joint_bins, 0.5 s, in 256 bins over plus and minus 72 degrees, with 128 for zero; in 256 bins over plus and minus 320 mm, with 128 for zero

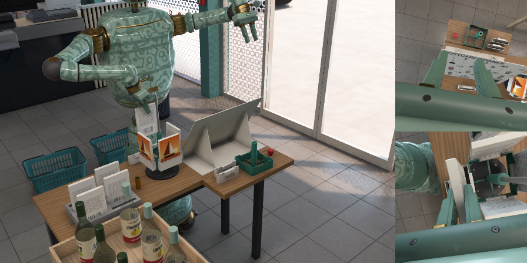R joints 83 59 -96 128 -116 72 -43, 351 -160 1045, 2 37 -93, 100 1 2, 12. L joints 107 57 -75 100 -136 117 2, 521 320 1316, 46 0 -89, 0 -100 -1, 40. Torso joints 439. Base. Camera 1816 -948 1772, -72 52 -46, 60 80 -3

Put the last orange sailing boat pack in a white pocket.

122 124 126 125 121 123 132 19 128 128 128 128 128 128 128 94 128 128 128 128
